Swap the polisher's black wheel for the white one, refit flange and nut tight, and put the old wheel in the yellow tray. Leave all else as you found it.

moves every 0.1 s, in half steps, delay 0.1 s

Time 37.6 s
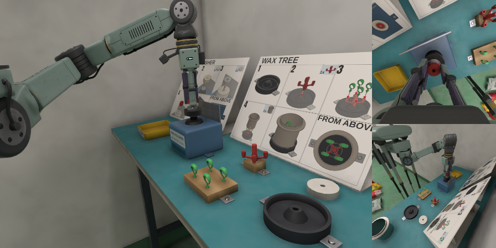C517 R499533429500600500509500400028e413499437

hold
hold
R500500500500474500500
R500500500500434500500
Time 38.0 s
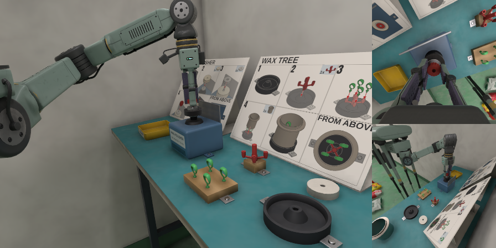C517 R499533429500600500511500401027e412499436

R500498502500408500500
R500498502500400500500
R500498500500398502500e492468490
R500498500500398500500
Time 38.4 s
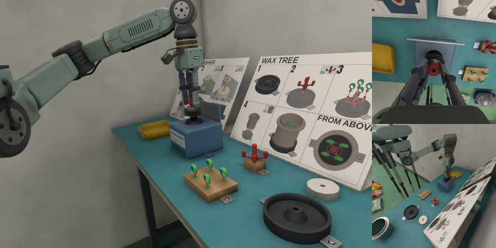C517 R499533429500600500569500428027e411493435

R500496500500400500500
R500496500500400502500
R500496500500400500500
R500496500500400500500e498480492
